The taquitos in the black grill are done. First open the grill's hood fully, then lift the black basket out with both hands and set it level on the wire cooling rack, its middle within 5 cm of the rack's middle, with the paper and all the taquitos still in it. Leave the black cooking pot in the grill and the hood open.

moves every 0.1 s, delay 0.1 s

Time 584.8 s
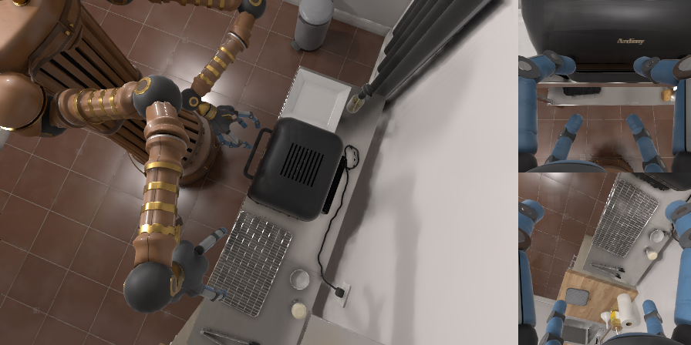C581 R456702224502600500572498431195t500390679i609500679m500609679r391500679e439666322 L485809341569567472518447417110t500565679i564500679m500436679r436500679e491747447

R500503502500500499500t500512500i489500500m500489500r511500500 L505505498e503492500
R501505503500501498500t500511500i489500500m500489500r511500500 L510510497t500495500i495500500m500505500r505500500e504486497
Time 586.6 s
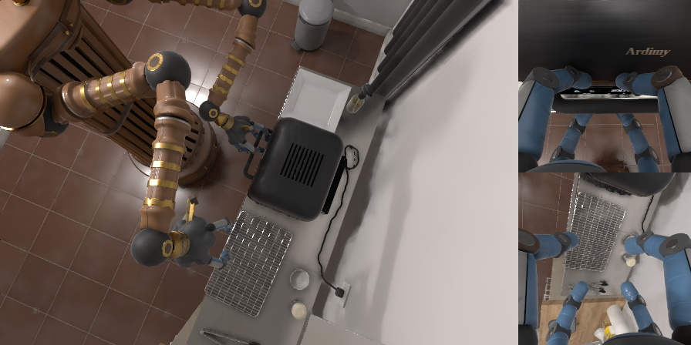C581 R466730238533594499559479422087t500441679i548500679m500548679r452500679e442674341 L499824335568568472517448416052t500534678i536499679m500462679r462500679e491746446

R505519510500502494500t500513499i487500499m500487499r513500499 L502490499t500496501i495501500m500506500r506500500
R505519509500502494500t500513500i487500500m500487500r513500500 L502481499t500497501m500506500r506500500
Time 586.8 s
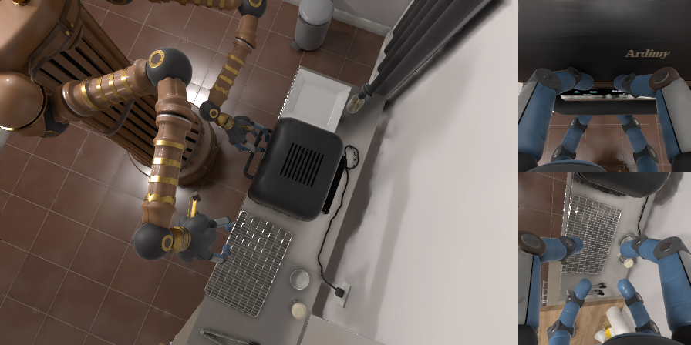C581 R468734240537593498556476421070t500450679i540500679m500540679r460500679e442676345 L500824335568568472518448416045t500530678i533499679m500466679r466500679e491745446

R504518509500502493500t500512500i488500500m500488500r512500500 L503473499500500499500t500496501i496501501m500506500r506500500
R504518510500502493500t500512500i488500500m500488500r512500500 L505465498t500495500i495500500m500506499r506500499
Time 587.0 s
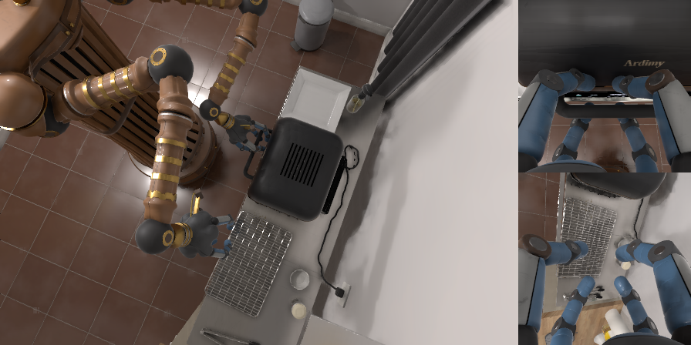C581 R470739242542591498554473420054t500458679i532500679m500532679r468500679e442677347 L500819335568568472518448416040t500528679i531500679m500469680r469500680e492743446

R504517510500503494500t500512500i494500500m500494500r506500500 L508456496500499498500t500494500i495500500m502503499r503501499e506474500
R504518510500503494500t500512500i495500500m500495500r505500500 L512451495499499498500t500494499i494500499e505471499
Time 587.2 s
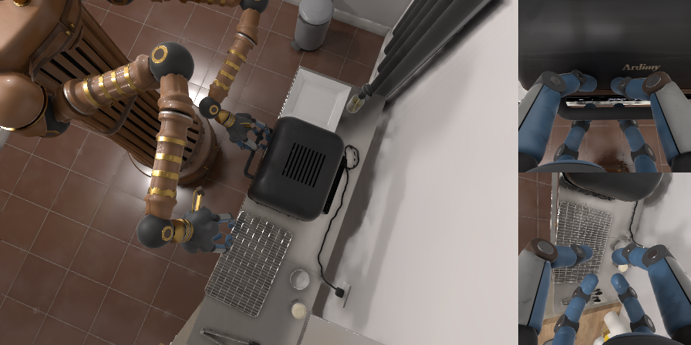C581 R471744245547588497550470419037t500468679i525500679m500525679r475500679e442679351 L502809334568567472517448416036t500524679i527500679m497468681r468498681e493736446

R504519510501502494500t500501500i497500499m500497499r503500499 L515451493t500495500i494500500e505470503
R504519509500502494500t500507496i484500493m500484493r516500493 L518451492499500498500t500495500i495500500
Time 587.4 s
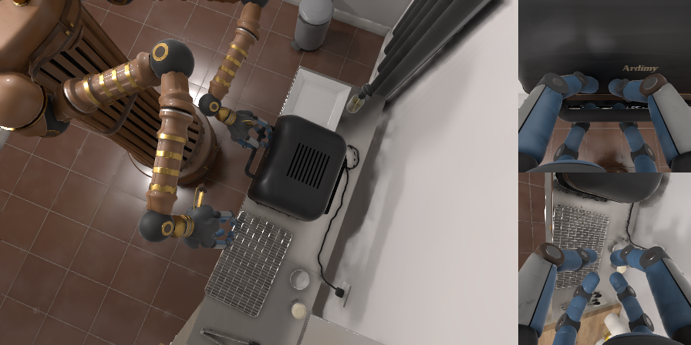C581 R473748247551586496547468418030t500473679i523500679m500523679r477500679e442681353 L505799333569567472517447417033t500520679i524500679m497467680r467497680e494730447

R505518509500502494500t500503500i499500500m500499500r501500500 L520452491t500496500i495500500
R505519510500503494500 L522453491t500495500i494500500
